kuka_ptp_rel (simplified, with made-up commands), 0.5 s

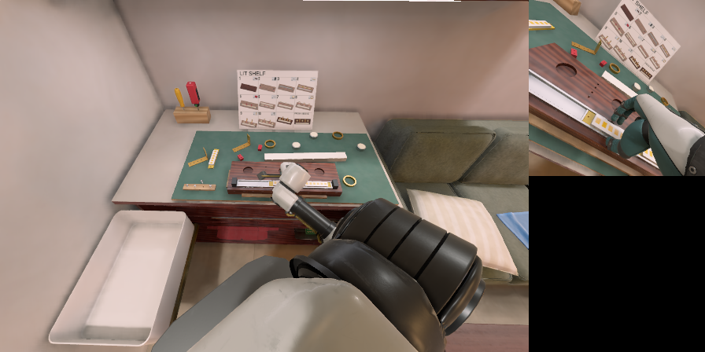R joints -15 26 115 -7 -72 54, 367 -402 71, 5 -5 -100, 76 -65 7, 30, tips 15 24 125, 23 69 125, 6 70 125, -10 41 64, -22 39 57. Torso joints 416. Base. Head -38 52. Camera 52 -51 711, 48 -38 -79, -61 -79 0

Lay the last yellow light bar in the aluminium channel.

PTP_REL {A1 0.28, A2 3.75, A3 5.04, A4 3.10, A5 -5.42, A6 1.11}
GRIP(35.3)
SET_thumb({thumb_x 0.1, thumb_y -3.1, thumb_z 0.0})
SET_index({index_x 0.2, index_y 2.8, index_z 0.2})
SET_middle({middle_x 0.0, middle_y 1.1, middle_z -0.2})
SET_little({little_x 0.8, little_y 0.0, little_z 1.3})
